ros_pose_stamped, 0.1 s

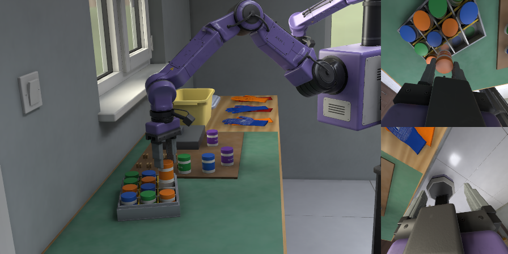R 513 -151 241, 0 0 -100, 0 -100 0, 94. L 198 723 137, 0 0 -100, 26 -97 0, 42. Base. Camera -914 1364 604, 80 -53 -28, -56 -83 -5
right_pose: {position: {x: 0.5126, y: -0.1515, z: 0.2409}, orientation: {x: -1.000, y: 0.000, z: 0.000, w: 0.000}}
right_gripper: {position: 0.0940}
left_pose: {position: {x: 0.1977, y: 0.7226, z: 0.1373}, orientation: {x: -0.992, y: -0.130, z: -0.002, w: 0.001}}
left_gripper: {position: 0.0417}
base: {forward: 0.0000, left: 0.0000, turn_left: 0.000}

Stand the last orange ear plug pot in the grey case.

right_pose: {position: {x: 0.5127, y: -0.1515, z: 0.2409}, orientation: {x: -1.000, y: 0.000, z: 0.000, w: 0.000}}
left_pose: {position: {x: 0.1978, y: 0.7229, z: 0.1320}, orientation: {x: -0.992, y: -0.130, z: -0.003, w: 0.001}}
left_gripper: {position: 0.0318}
base: {forward: -0.0001, left: -0.0001, turn_left: 0.000}
